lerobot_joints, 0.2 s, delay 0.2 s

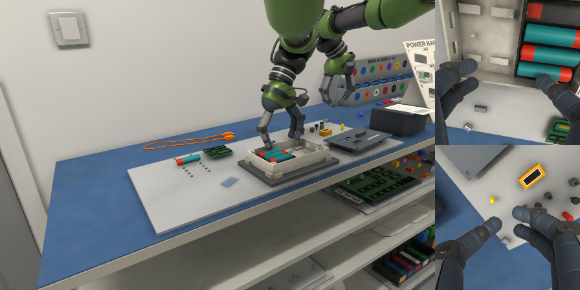R joints 8 9 76 -38 -98 -72, 476 -343 105, 0 0 -100, 44 90 0, 12, tips 0 -15 145, 12 14 146, -12 14 146. L joints -45 15 62 -23 -101 -43, 402 -60 65, 1 -11 -99, -1 99 -11, 66, tips 0 42 145, 12 -41 147, -12 -41 146. Torso joints 841. Base. Camera -102 370 308, 84 -41 -36, -46 -89 -7
{"right_j1.pos": 7.7, "right_j2.pos": 8.5, "right_j3.pos": 76.2, "right_j4.pos": -38.1, "right_j5.pos": -97.7, "right_j6.pos": -72.2, "right_grip.pos": 9, "right_thumb_x.pos": 0.0, "right_thumb_y.pos": -15.0, "right_thumb_z.pos": 145.4, "right_index_x.pos": 11.5, "right_index_y.pos": 13.7, "right_index_z.pos": 146.3, "right_middle_x.pos": -11.5, "right_middle_y.pos": 13.8, "right_middle_z.pos": 146.3, "left_j1.pos": -45.4, "left_j2.pos": 14.7, "left_j3.pos": 62.0, "left_j4.pos": -23.2, "left_j5.pos": -101.0, "left_j6.pos": -43.4, "left_grip.pos": 52, "left_thumb_x.pos": 0.0, "left_thumb_y.pos": 41.9, "left_thumb_z.pos": 145.0, "left_index_x.pos": 11.5, "left_index_y.pos": -41.3, "left_index_z.pos": 146.6, "left_middle_x.pos": -11.5, "left_middle_y.pos": -40.5, "left_middle_z.pos": 146.4, "t1.pos": 841.3, "forward.pos": 0.0, "left.pos": 0.0, "turn_left.pos": 0.0}

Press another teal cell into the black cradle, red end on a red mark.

{"right_j1.pos": 7.7, "right_j2.pos": 8.4, "right_j3.pos": 76.5, "right_j4.pos": -38.1, "right_j5.pos": -97.8, "right_j6.pos": -72.2, "right_grip.pos": 10, "right_thumb_x.pos": 0.0, "right_thumb_y.pos": -15.5, "right_thumb_z.pos": 145.5, "right_index_x.pos": 11.5, "right_index_y.pos": 13.9, "right_index_z.pos": 146.2, "right_middle_x.pos": -11.5, "right_middle_y.pos": 13.9, "right_middle_z.pos": 146.2, "left_j1.pos": -43.8, "left_j2.pos": 12.9, "left_j3.pos": 67.6, "left_j4.pos": -21.2, "left_j5.pos": -105.1, "left_j6.pos": -41.0, "left_grip.pos": 59, "left_thumb_x.pos": 0.0, "left_thumb_y.pos": 46.9, "left_thumb_z.pos": 146.1, "left_index_x.pos": 11.5, "left_index_y.pos": -45.2, "left_index_z.pos": 146.6, "left_middle_x.pos": -11.5, "left_middle_y.pos": -44.5, "left_middle_z.pos": 146.4, "t1.pos": 841.0, "forward.pos": 0.0, "left.pos": 0.0, "turn_left.pos": 0.0}
